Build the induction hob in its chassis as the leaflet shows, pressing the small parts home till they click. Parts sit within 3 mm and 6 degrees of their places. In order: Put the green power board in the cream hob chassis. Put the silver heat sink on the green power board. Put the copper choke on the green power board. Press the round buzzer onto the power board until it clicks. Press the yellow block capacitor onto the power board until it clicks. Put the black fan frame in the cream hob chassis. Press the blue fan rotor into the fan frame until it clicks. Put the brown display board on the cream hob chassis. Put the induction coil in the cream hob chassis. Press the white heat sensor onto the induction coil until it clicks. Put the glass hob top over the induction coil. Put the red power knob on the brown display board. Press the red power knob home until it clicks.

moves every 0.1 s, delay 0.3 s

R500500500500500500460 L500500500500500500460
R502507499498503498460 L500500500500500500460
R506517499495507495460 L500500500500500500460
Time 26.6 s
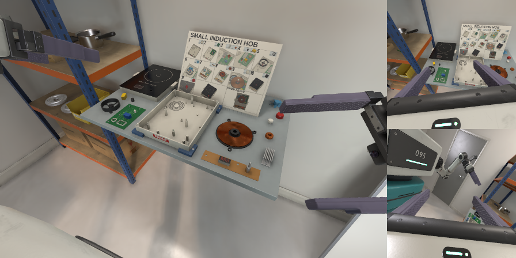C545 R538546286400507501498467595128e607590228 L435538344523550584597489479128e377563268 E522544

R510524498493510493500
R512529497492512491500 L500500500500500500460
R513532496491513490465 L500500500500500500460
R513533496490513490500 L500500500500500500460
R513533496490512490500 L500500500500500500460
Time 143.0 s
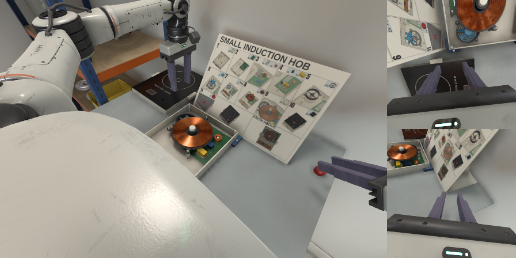C548 R590598308476564573595500531034e613563185 L490598396500600500434500425064e437534344 E548548

E416501
E411501
E429501
hold
hold
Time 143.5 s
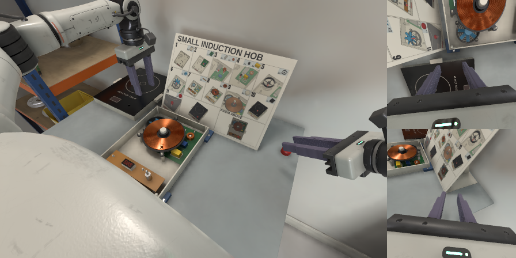C548 R567598328458564564584500555034e621563215 L448598387500600500455500411064e409534323 E533548

hold
hold
hold
hold
hold
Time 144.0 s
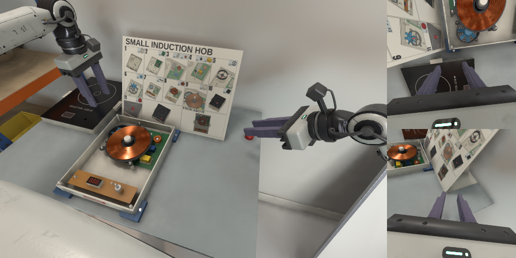C549 R546597338447564555572500570034e621563238 L418598373500600500473500404064e393534303 E522548

R500500500500500500516 L506506513
L512512525
L515521530500501500500
L514528529
L508536519
L502541508
L499536501
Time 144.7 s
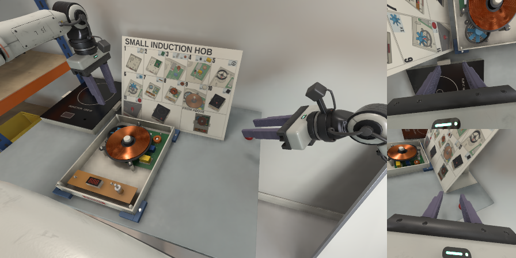C549 R546598338447564555572500570050e621563237 L422603382501600499473499404064e402535310 E522548

L500525500
L499512501
L498503501
L498500500
hold
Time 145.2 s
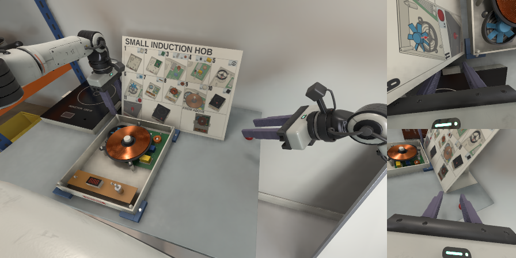C549 R546597338447564555572500570050e621563238 L425622387500600499473500404064e410543314 E522548

hold
L499500500500500501460
L499500500500500501460
L500500500500500500460
L500500500500500500460
L500500500500500500490
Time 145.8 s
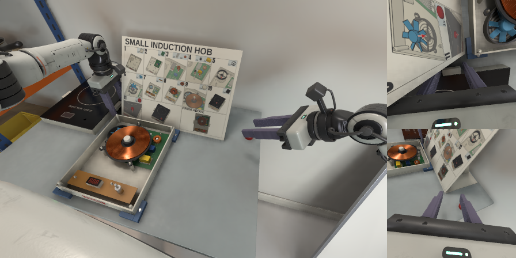C549 R546597338447564555572500570050e621563238 L424623387500600500472500404064e410543314 E522548

L499500500500500500490
L499493500500500500490
L499482500
L500466501
L500453501
L500444500
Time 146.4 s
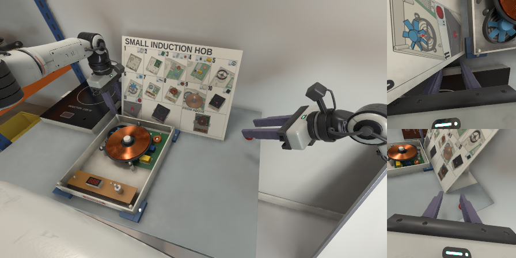C549 R546598338447565555572500570050e621563237 L424621387502600499472500404050e410543314 E522548

L499443498
L498455487
L497474467
L495488453
L495495448
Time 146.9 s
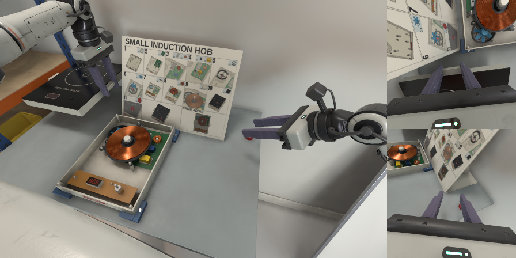C549 R546597338447564555572500570050e621563237 L424596386502600499472500404050e407534313 E522548

L496498448
L497499448
L497498448
L498498448
L502498448
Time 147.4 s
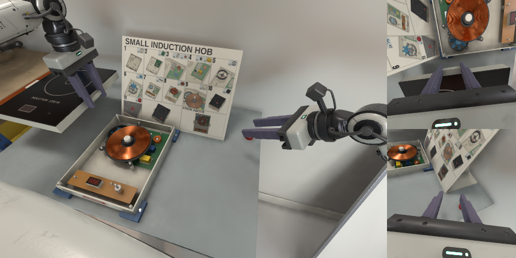C549 R546597338447564555571500570050e621563237 L422592360502600500473501404050e387533296 E522548

L508498449
L517498452500501504500
L527498457
L536498466500501504500
L544499476
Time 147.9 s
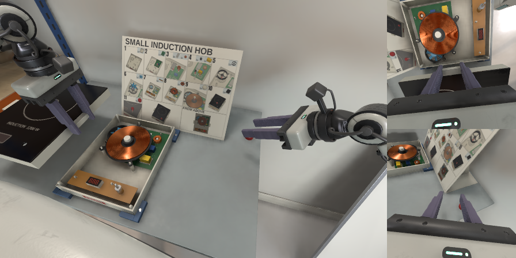C549 R546597338447564555571500570050e621563237 L424592332502600500473501404050e375535277 E522548

L549499485
Re500500500 L551498492501501503500e528493547
L552498496e536489550
L551498498501501504500
L551500498
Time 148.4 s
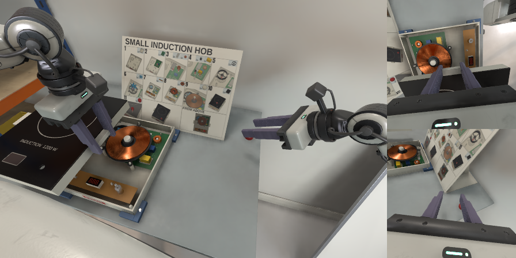C549 R546598338447565555572500570050e621563237 L447592318500600500473500404050e378534284 E522548

L551502499
L540513499501501503500
L523531499
L508538498
L501531499
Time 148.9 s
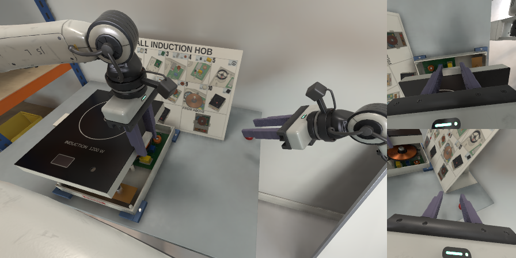C549 R546597338447565555572500570050e621563237 L475593317498600500473500404050e399530308 E522548

L499517500501500504500
L499505500
L498499499
L498498499501500505500
hold
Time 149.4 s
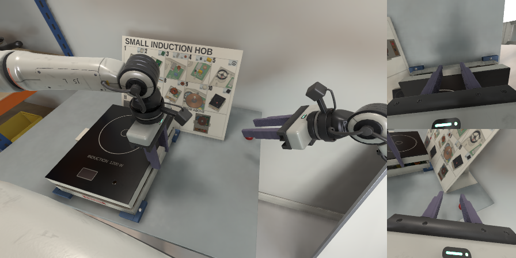C549 R546597338447564555572500570050e621563237 L479609317499600500472500404050e405537312 E522548

L499497500502500505500
hold
hold
L499499500
L498501500500500502500
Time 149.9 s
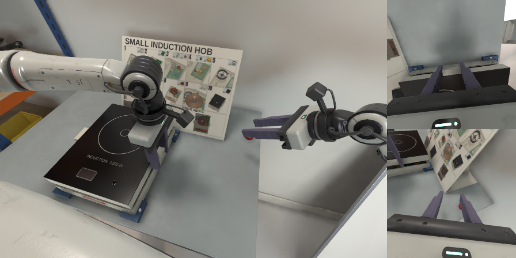C549 R546597338447564555572500570050e621563237 L479609317497600501473500404050e406537313 E522548

L498503500
L498504500501500502500
L499506500
L498507499
L499504500
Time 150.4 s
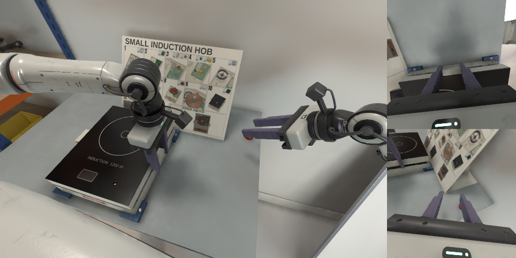C549 R546597338447564555572500570050e621563237 L479611317498600500472500404050e405538312 E522548

hold
hold
L499501500500500500512
hold
hold
